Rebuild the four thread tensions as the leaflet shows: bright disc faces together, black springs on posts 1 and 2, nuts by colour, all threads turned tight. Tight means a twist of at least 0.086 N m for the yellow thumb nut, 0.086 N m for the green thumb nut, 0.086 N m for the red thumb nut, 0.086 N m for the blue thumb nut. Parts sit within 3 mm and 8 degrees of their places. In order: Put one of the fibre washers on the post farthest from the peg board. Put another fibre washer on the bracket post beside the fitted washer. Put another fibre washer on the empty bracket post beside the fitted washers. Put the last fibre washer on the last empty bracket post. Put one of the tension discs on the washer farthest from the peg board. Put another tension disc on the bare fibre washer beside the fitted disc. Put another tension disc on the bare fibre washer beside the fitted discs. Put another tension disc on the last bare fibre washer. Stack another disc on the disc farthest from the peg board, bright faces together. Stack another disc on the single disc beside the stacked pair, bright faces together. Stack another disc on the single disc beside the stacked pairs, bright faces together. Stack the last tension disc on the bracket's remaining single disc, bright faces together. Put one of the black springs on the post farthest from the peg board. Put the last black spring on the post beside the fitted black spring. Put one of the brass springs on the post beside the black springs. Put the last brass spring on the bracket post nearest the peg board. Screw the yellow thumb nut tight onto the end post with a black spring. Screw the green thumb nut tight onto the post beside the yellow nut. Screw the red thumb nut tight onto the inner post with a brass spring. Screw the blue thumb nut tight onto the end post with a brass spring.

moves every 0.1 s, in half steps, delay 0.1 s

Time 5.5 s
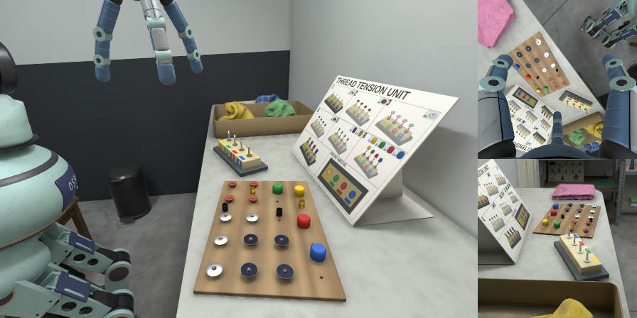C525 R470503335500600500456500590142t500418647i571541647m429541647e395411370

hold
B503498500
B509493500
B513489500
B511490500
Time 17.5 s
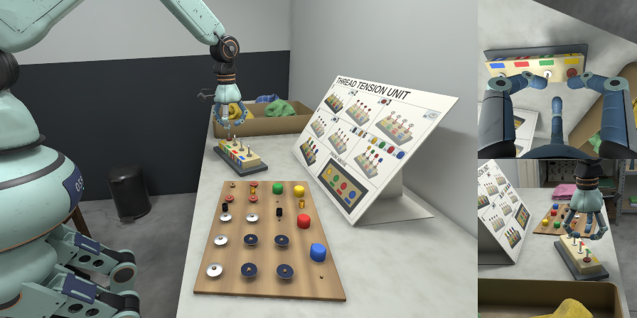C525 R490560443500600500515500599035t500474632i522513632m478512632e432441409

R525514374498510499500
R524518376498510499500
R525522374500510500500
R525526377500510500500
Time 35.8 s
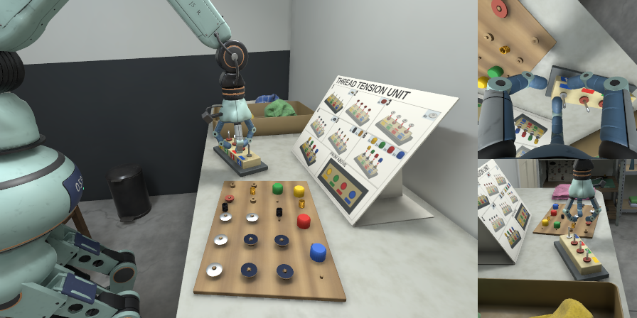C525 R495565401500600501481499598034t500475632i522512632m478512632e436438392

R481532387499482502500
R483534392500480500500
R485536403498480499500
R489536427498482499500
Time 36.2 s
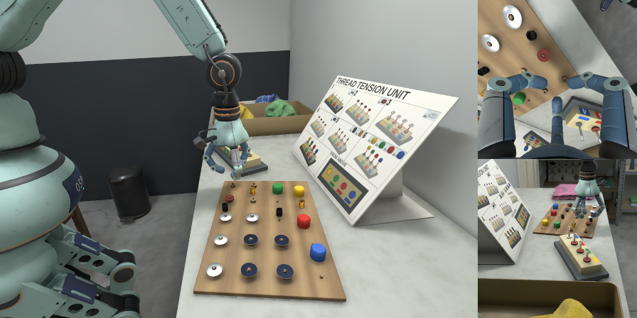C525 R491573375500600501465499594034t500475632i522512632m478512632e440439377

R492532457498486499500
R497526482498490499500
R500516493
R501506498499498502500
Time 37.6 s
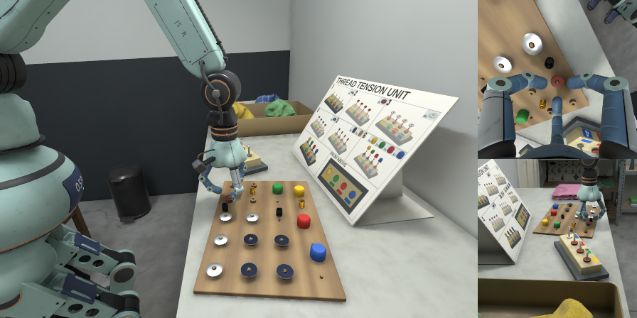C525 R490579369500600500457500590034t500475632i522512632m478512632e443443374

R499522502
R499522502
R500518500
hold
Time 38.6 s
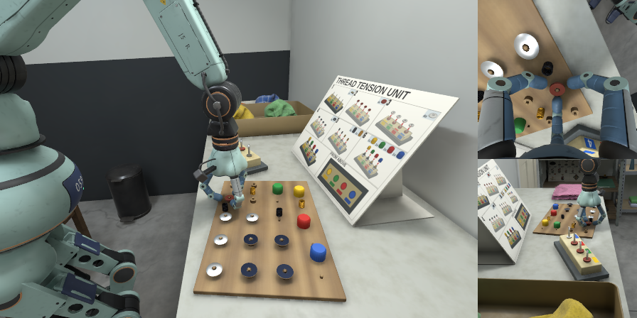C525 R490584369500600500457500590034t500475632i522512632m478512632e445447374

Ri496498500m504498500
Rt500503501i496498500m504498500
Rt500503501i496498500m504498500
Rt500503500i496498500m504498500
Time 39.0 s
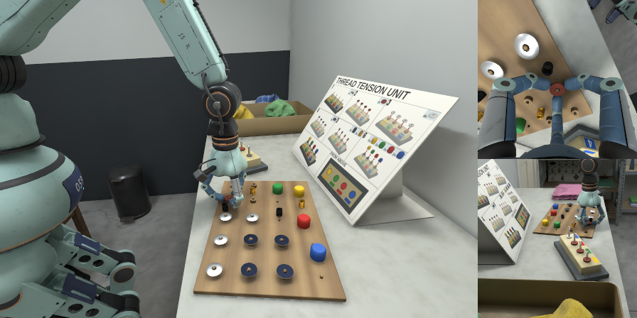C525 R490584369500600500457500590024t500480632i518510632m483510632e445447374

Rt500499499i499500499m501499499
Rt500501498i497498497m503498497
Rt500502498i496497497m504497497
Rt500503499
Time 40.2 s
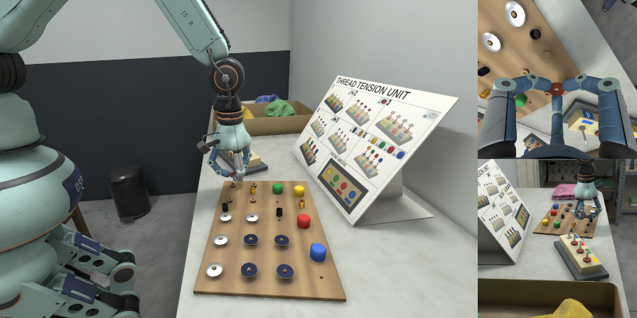C525 R494572382500600500470500595020t500481632i515508632m485508632e441441380

R534462611500526500500
R534466611502526501500
R531476602502528501500
R527488585500528500500
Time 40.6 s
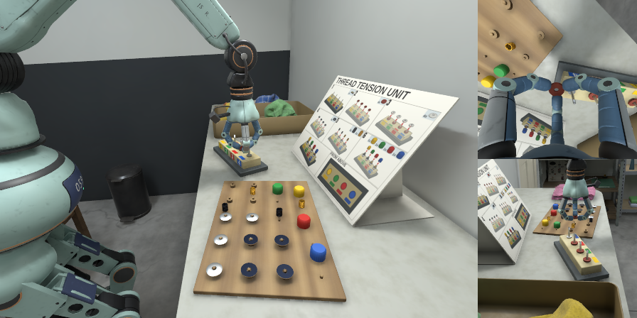C525 R501564406500600500490500600020t500481632i515508632m485508632e439441391

R520500558501524498500
R511512531503518499500
R503516511503510499500
R501510503500504500500
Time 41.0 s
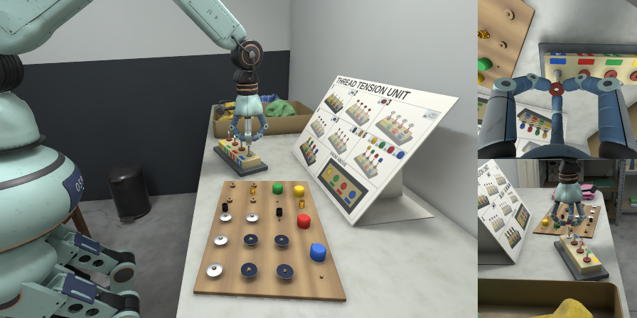C525 R505565417500600500506500600020t500481632i515508632m485508632e440446397

R500504500
hold
hold
R500500500
hold
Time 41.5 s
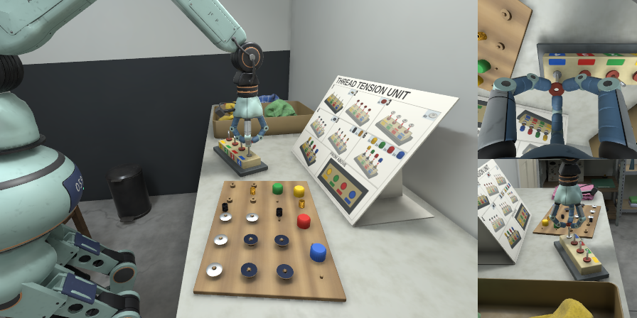C525 R505566417500600500507500600020t500481632i515508632m485508632e441447398

hold
R498502499
R497504501
R497504501
R500506500
R502510501
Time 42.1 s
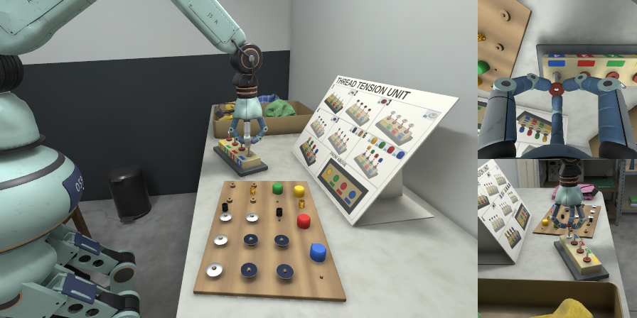C525 R504566417500600500507500600020t500481632i515508632m485508632e441447398

R502512501
hold
R500502500
hold
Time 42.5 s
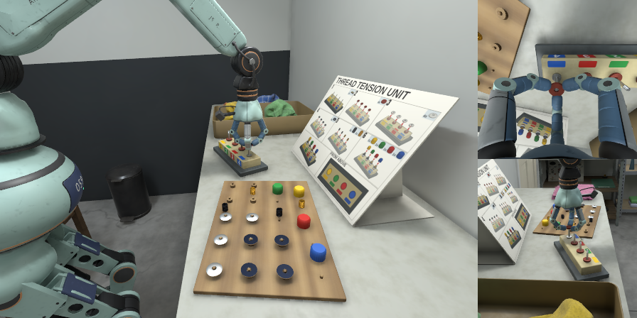C525 R505568417500600500507500600020t500481632i515508632m485508632e442448398

hold
R500510500
R500520500
R500528500
R500530500
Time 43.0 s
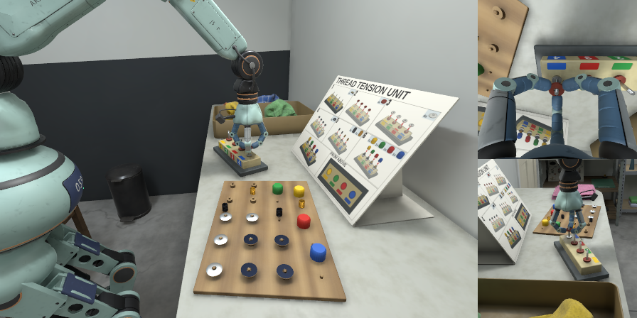C525 R505571417500600500507500600020t500481632i515508632m485508632e443449398

R500524500
R500514500
R500504500501500498500
hold
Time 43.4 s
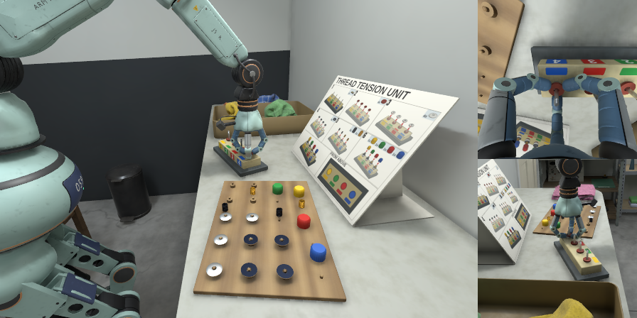C525 R505576417500600500507500600020t500481632i515508632m485508632e444452399

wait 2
Rt500502499i499499499m502498499
Rt500499500i499500500m501500500
Rt500498500i502501500m498501500
R500498500t500496500i504502500m496502500
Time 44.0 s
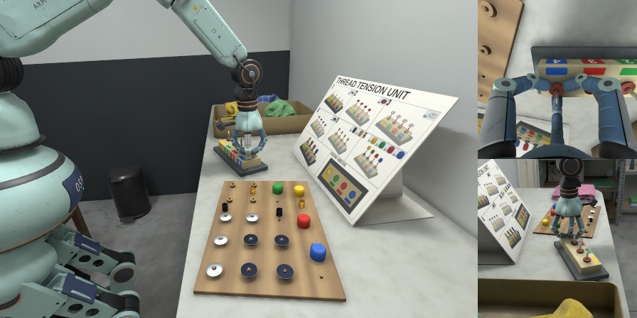C525 R505575417501600500507500600021t500480632i516509632m485508632e444452399

R500488500t500492501i507504500m492505500
R500474500499500502500t500494500i506504500
R500456500t500497500
R499450497
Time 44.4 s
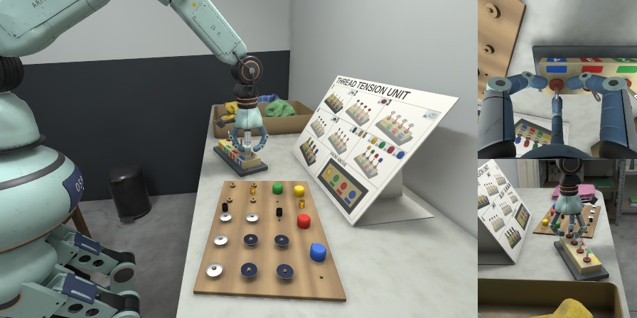C525 R505572417500600500507500600035t500473633i522512632m478512632e443451399

R496460481500498500500
R489478460500494500500i500500501
R484492431500490500500
R477500405499488502500
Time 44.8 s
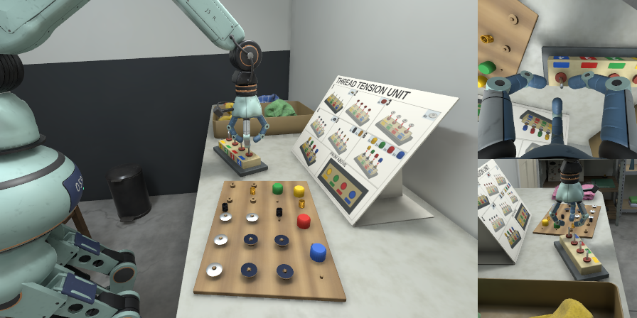C525 R504564413500600500505500600038t500473633i523513632m476514632e440444396

R474508391499486502500
R472514383500486500500
R470518379500488500500
R470520382500488500500
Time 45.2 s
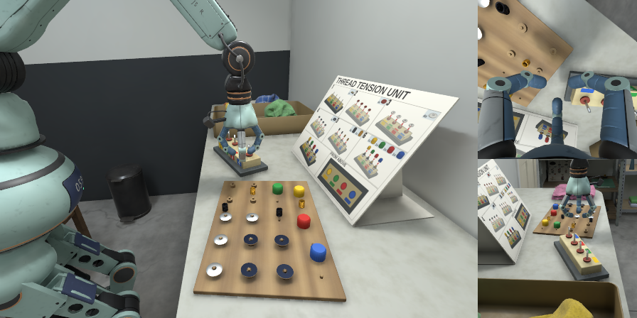C525 R498566390500600500495500600038t500473633i523513633m476514632e439439385

R468524381499486502500
R471528385497486501500
R475530397498486499500
R480530419500488500500
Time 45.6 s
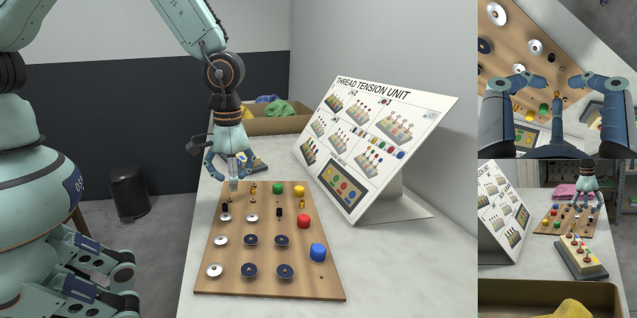C525 R492571364500600500485500599038t500473633i523513633m476514632e439439372

R486530451499490502500
R495524478497492501500
R500516493
R498508499
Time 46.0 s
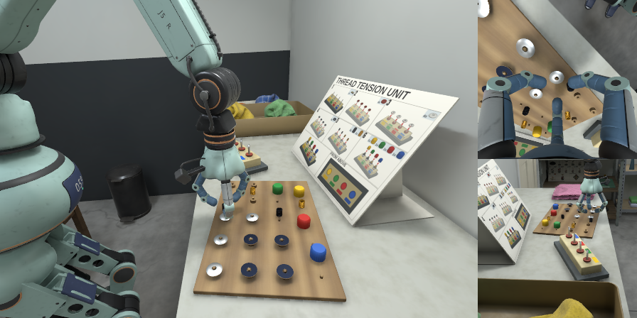C525 R489577351499600500477500597038t500473633i523513633m476514632e442442365

hold
hold
R502500501
hold
hold
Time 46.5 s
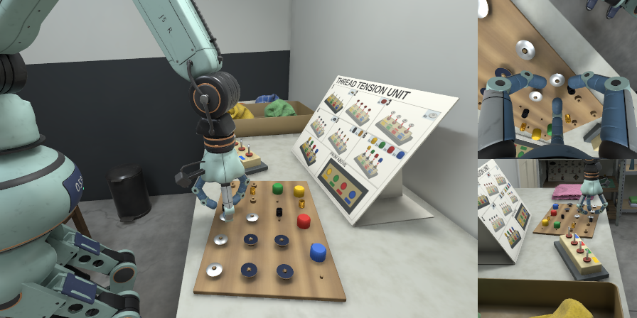C525 R489578351500600500477500597038t500473633i523513633m476514632e442443365

hold
R500508500
R500516500
R500522500
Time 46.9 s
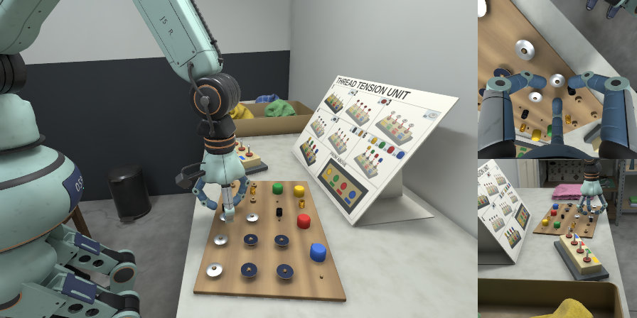C525 R488579351499600500477500597038t500473633i523513633m476514632e443443365

R500526500
R500520500
R500510500
hold
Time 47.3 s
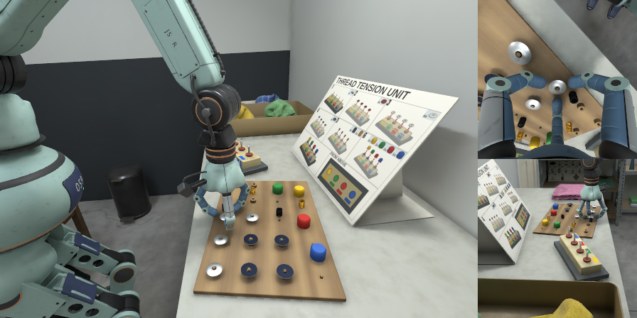C525 R488584351499600500477500597038t500473633i523513633m476514632e445447364

hold
Rt500505500i495497500m504498500
hold
Ri495497500m504498500
Rt500503500i495497500m504498500
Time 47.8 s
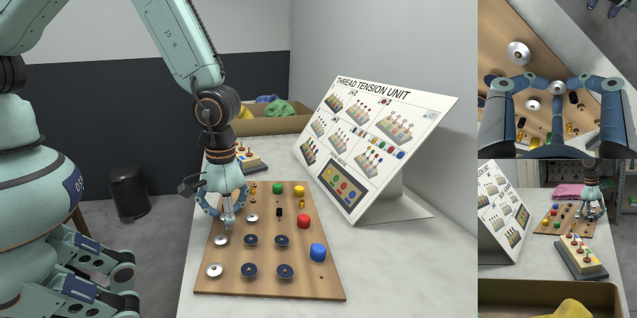C525 R488584351500600500477500597029t500478633i519511633m480512632e445447364

Rt500503500i495497500m504498500
Rt500503500i495497499m504498500
Rt500499500i500500499m504497500
Rt500500499i498499498m501499499
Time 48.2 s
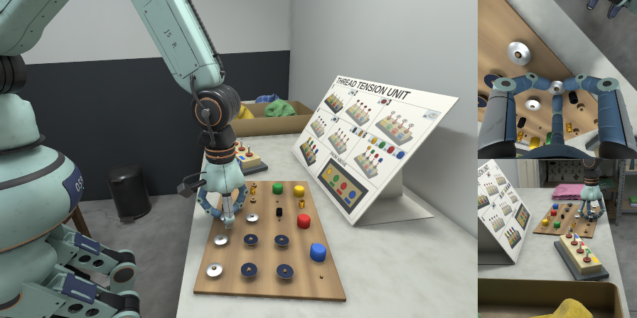C525 R488584351500600500477500597023t500480633i516509634m483510633e445447364

Rt500502498i495497497m503498498
R500502500
R500500500
R500490500
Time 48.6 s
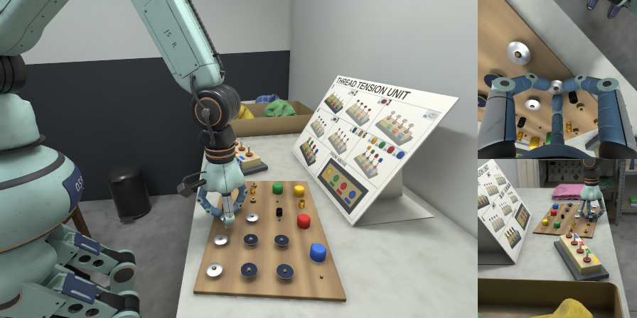C525 R488584351500600500477500597021t500480632i515509632m484509632e445447365

R501476503t500503499m503499498
R501466513501502498500t500502499i497498498m502499499
R498462529501504498500
R498462560500506500500
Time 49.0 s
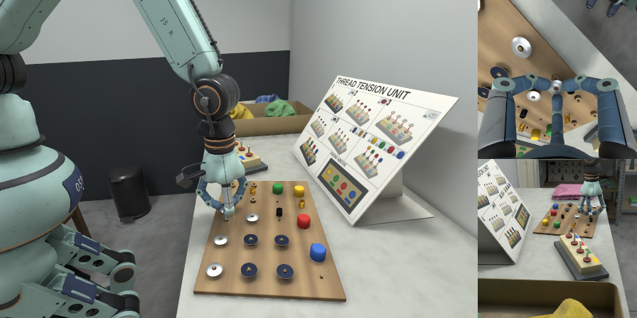C525 R488577355501600500478500598021t500480632i514509632m484509632e441442367

R500466587500508500500
R500470606500508500500
R499472615502508501500
R498476617502510501500
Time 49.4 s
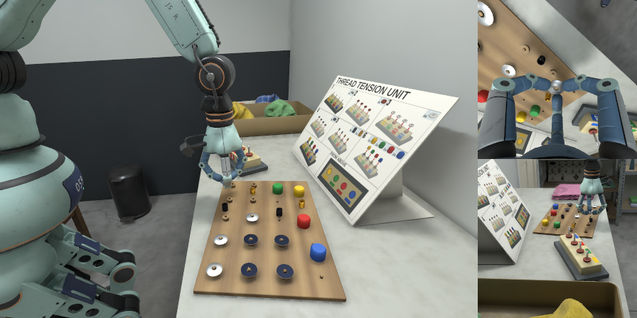C525 R488571373501600500483501599021t500480632i514509632m484509632e438437376

R498478619500510500500i496497497m503499498
R499480618502508501500t500503499m503498498
R498480619502508501500
R498482619502510501500
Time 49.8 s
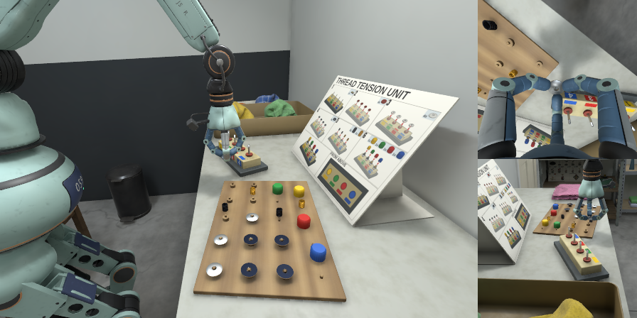C525 R488565403500600500491500600021t500480632i514509632m484509632e434435391

R498484619502510501500t500502499i498497498m502499499
R498486619502508501500i497497498
R498488619501508498500i498497498
R499492618501508498500
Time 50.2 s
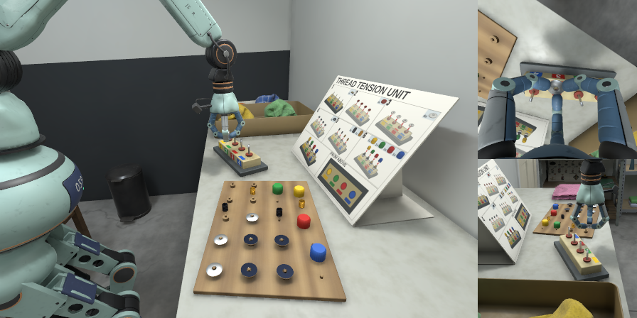C525 R487563426500600500497500600021t500480632i514509632m484509632e432437400

R500494616502508501500
R498500600502508501500i497497498
R498504582503510499500
R499512547503508499500
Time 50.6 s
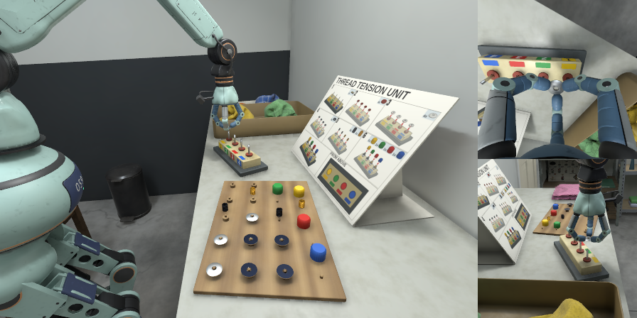C525 R487562451500600500505500600021t500480632i514509632m484509632e431444414

R501516522500504500500i498497499
R500512507500502500500
R499506502
R500502500i498497498
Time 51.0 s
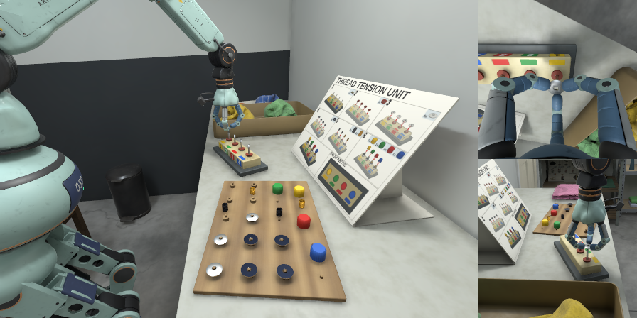C525 R487565454500600500507500600021t500480632i514509632m484509632e432446416

hold
hold
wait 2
R500502500
R500504500
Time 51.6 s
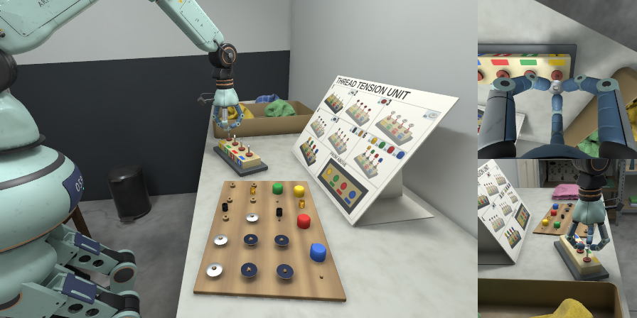C525 R487565454500600500507500600021t500480632i514509632m484509632e432446416

R500506500
R500506500
R502508501
R503510502
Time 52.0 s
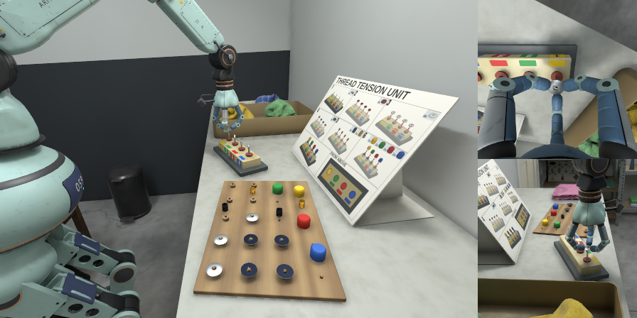C525 R487566454500600500507500600021t500480632i514509632m484509632e432447416

hold
R500502500
hold
hold
R500510500
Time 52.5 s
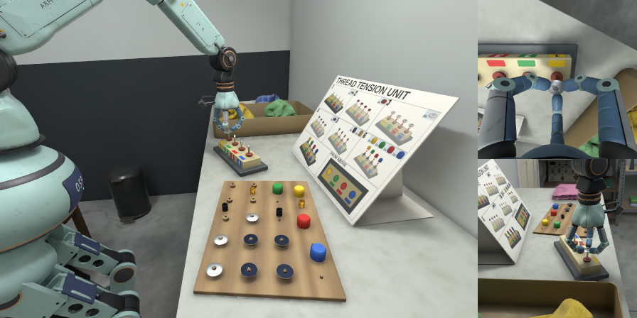C525 R487567455500600500507500600021t500480632i514509632m484509632e433448416

R500520500
R500528500
R500528500
R500522500
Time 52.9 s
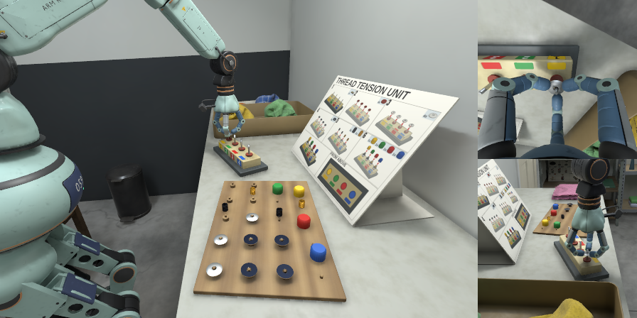C525 R487572455500600500507500600021t500480632i514509632m484509632e434451418

R500512500
R500504500
hold
hold
Rt500501499i499498499m501500499
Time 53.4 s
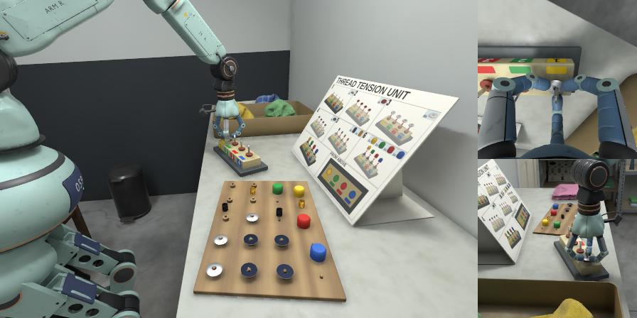C525 R487574455500600500507500600021t500480632i514508632m484509632e435452418

R500500500t500499500i499500500m501500500
Rt500498500i502501500m498501500
R500498500t500495500i504502500m496502500
R500486500t500493500i509505500m492504500
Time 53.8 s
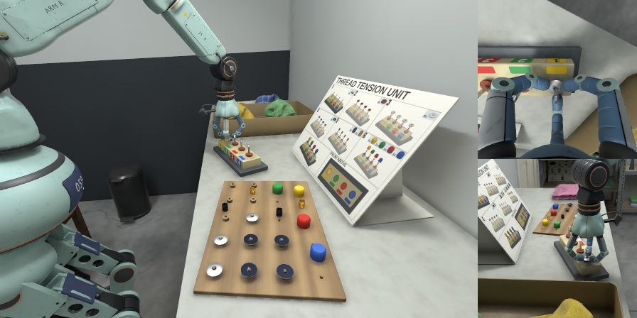C525 R487574455500600500507500600023t500478632i515509632m484509632e435452418

R500470500t500495500i509505500
R499456497500498500500t500498500i506503500
R501450491500496500500i502501500
R505458465500494500500m500501500
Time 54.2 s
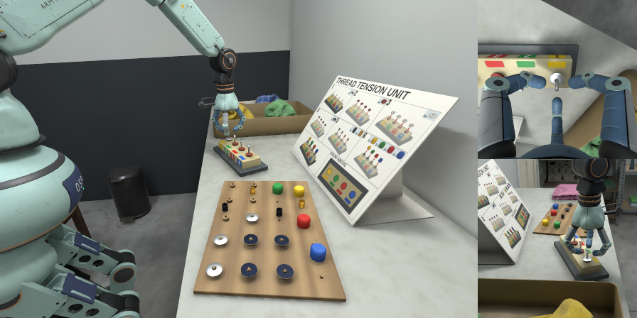C525 R487567454501600500506500600038t500473632i524514632m477513632e433448417

R510474435500492500500
R516486404500490500500
R518496381500490500500
R519502372500492500500
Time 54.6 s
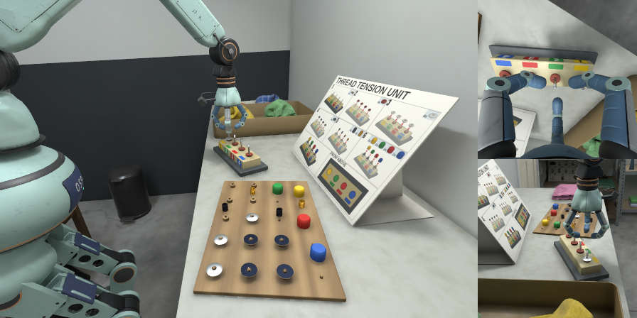C525 R490562438501600501500499600038t500473632i524513632m477514632e432441409

R520506371499492502500
R521508369499492502500
R520510371498492499500
R520512371498490499500
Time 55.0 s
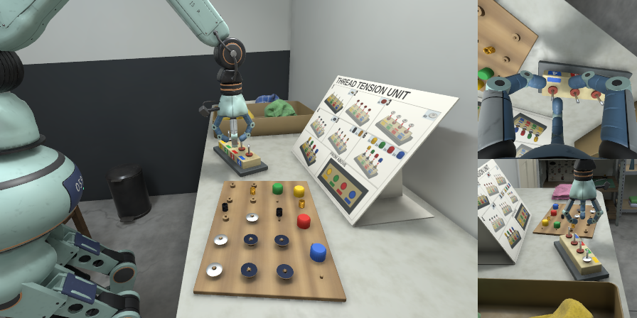C525 R494563409500600501493499600038t500473632i524513632m477514632e435438395

R519514375497490501500
R520518371497492501500
R520520371498492499500
R521524372500490500500
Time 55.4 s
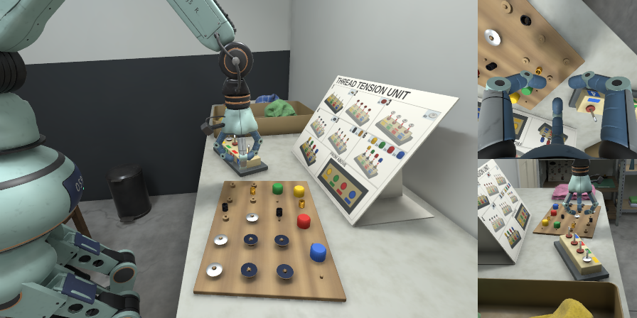C525 R499566381500600500486500599038t500473632i524513632m477514632e439439382

R519528375500490500500
R518532393498492499500
R512534413498492499500
R507534448498494499500
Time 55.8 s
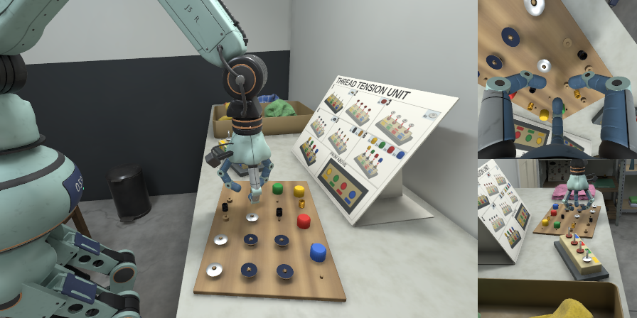C525 R503574353500600501478499598038t500473632i524513632m477514632e445447366

R504530479498496499500
R503518495
R500508500
hold
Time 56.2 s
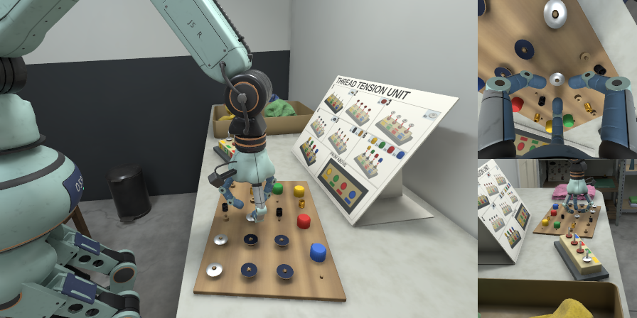C525 R503578350500600501477500597038t500473632i524513632m477514632e447450364

R500500500
hold
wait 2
R500508500
R500516500
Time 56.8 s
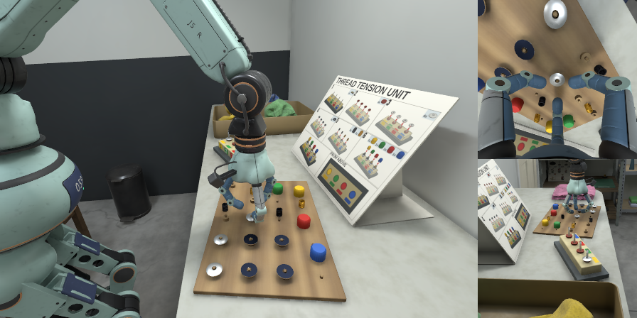C525 R503578350500600500477500597038t500473632i524513632m477514632e447450364

R500524500
R500526500
R500518500
R500508500
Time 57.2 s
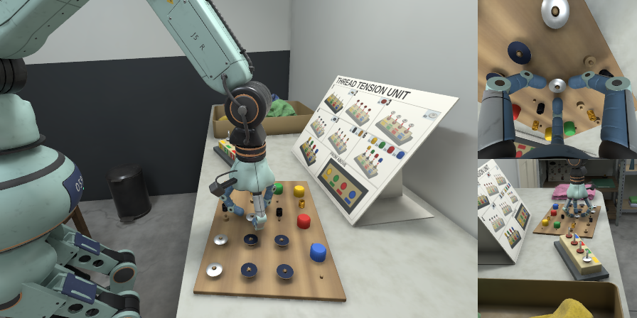C525 R504583350500600500477500597038t500473632i524513632m477514632e449454364

R498504499
hold
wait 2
Rt500505500i496498500m504497500
hold
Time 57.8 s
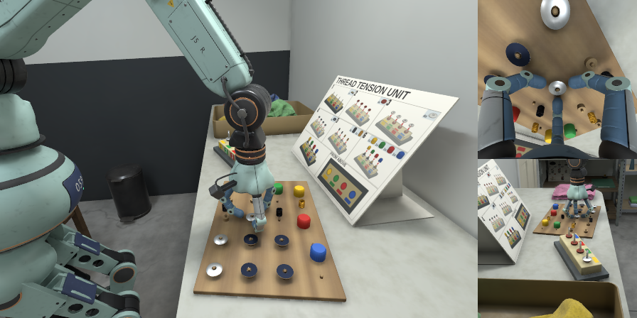C525 R503584350500600500477500597038t500473632i523513632m477514632e449454363

Ri496498500
Rt500503500i496498500m504498500
Ri496498500m504498500
Rt500503500i496498500m504498500
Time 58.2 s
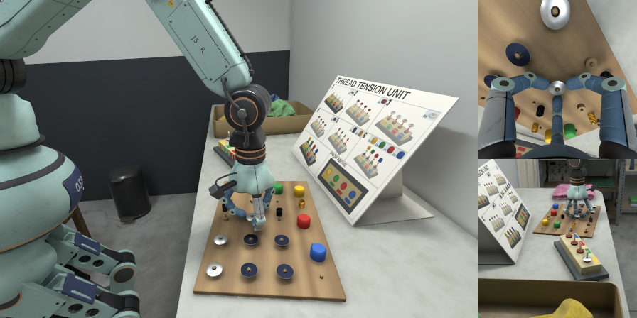C525 R503584350500600500477500597028t500478632i519511632m481511632e449454363

Rt500503500i496497500m504498500
Rt500501500i501500500m499500500
Rt500501499i497498498m503498498
Rt500502498i495497497m505497497
R500494500
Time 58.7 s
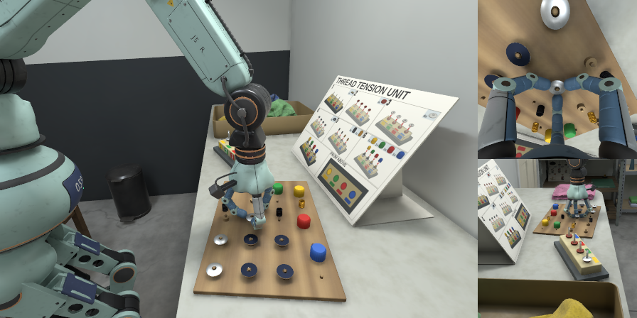C525 R503584350500600500477500597023t500480633i517510633m483510633e449454363

R500482500i496498498m504498498
R499470509
R498460522500502500500
R496458547499506502500
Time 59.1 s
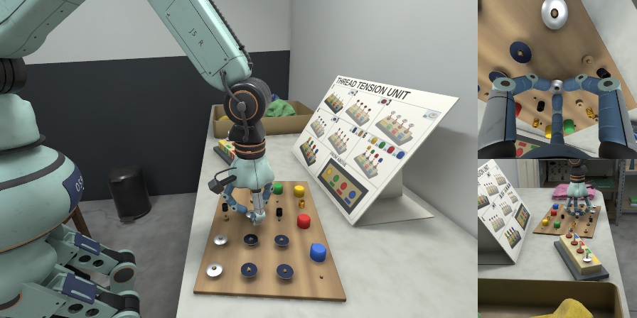C525 R503579351500600500477500597021t500480632i516509632m485509632e447450365

R492460577499508502500
R488466601500510500500
R488468617500510500500
R488472620500510500500
